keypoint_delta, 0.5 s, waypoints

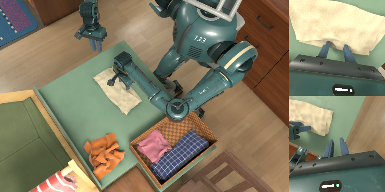R -176 1112 755, 9 96 -26, -92 18 36, 20. L -45 1194 614, 1 100 0, -61 0 79, 44. Base. Camera 1212, 4 91 42, 100 -4 0

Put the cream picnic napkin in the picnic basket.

R500500500 L472495479501499502500500502 B500500500
